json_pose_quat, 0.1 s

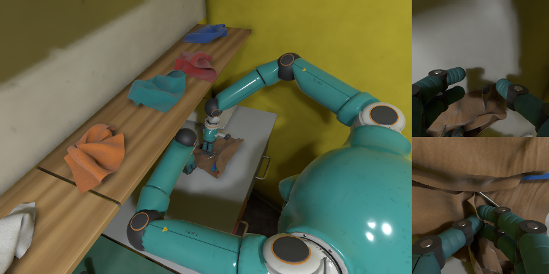R 558 -87 841, 6 13 -99, -34 94 10, 0, tips 0 -6 146, 12 5 148, -12 5 148. L 571 64 886, 36 -9 -93, 93 9 35, 33, tips 0 26 146, 12 -24 147, -12 -25 147. Base. Camera 50 418 1659, 50 -49 -71, -75 -66 -7
{"right": {"position": [0.558, -0.087, 0.841], "rotation": [0.043, -0.170, 0.983, 0.060], "gripper": 0.000, "thumb": [0.000, -0.006, 0.146], "index": [0.012, 0.005, 0.148], "middle": [-0.012, 0.005, 0.148]}, "left": {"position": [0.571, 0.064, 0.886], "rotation": [0.164, 0.670, 0.718, 0.093], "gripper": 0.033, "thumb": [0.000, 0.026, 0.146], "index": [0.012, -0.024, 0.147], "middle": [-0.012, -0.025, 0.147]}, "base": [0.000, 0.000, 0.000]}

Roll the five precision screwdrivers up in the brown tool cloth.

{"right": {"position": [0.559, -0.088, 0.841], "thumb": [0.000, 0.003, 0.143], "index": [0.012, -0.002, 0.144], "middle": [-0.012, -0.004, 0.144]}, "left": {"gripper": 0.034, "thumb": [0.000, 0.025, 0.146]}}
